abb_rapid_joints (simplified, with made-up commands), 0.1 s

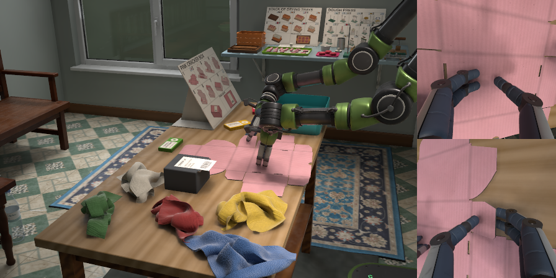R joints 11 26 47 63 -78 51, 634 -187 807, 40 30 -87, 9 -95 -28, 26, tips 0 -22 145, 12 23 147, -12 21 146. L joints -12 19 61 55 -70 82, 559 -1 803, 18 -23 -96, -7 -97 23, 24, tips 0 22 146, 12 -20 146, -12 -18 144. Torso joints 668. Base. Camera 409 1473 1466, 21 -91 -37, -98 -22 -2
T_ROB_R: MoveAbsJ [11.4,26.1,46.8,62.7,-78.4,51.0], v10, fine, tool0;
T_ROB_R: g_MoveTo 26.2;
T_ROB_R: Set_thumb [0.0,-21.6,145.2];
T_ROB_R: Set_index [11.5,22.6,147.2];
T_ROB_R: Set_middle [-11.5,20.6,146.4];
T_ROB_L: MoveAbsJ [-12.1,19.2,61.4,54.7,-70.5,81.5], v10, fine, tool0;
T_ROB_L: g_MoveTo 23.9;
T_ROB_L: Set_thumb [0.0,21.8,145.5];
T_ROB_L: Set_index [11.5,-20.3,146.1];
T_ROB_L: Set_middle [-11.5,-18.1,144.1];
Set_torso [668.3];
Set_base [0.0,0.0,0.0];

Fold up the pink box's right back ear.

T_ROB_R: MoveAbsJ [10.2,24.3,52.8,62.2,-79.3,55.1], v300, fine, tool0;
T_ROB_R: g_MoveTo 26.3;
T_ROB_R: Set_thumb [0.0,-22.1,144.9];
T_ROB_R: Set_index [11.5,21.4,146.2];
T_ROB_R: Set_middle [-11.5,22.5,147.1];
T_ROB_L: MoveAbsJ [-12.1,18.7,61.0,55.5,-69.3,79.8], v150, fine, tool0;
T_ROB_L: g_MoveTo 40.9;
T_ROB_L: Set_thumb [0.0,21.8,145.2];
T_ROB_L: Set_index [11.5,-20.4,146.1];
T_ROB_L: Set_middle [-11.5,-50.9,150.0];
Set_torso [667.1];
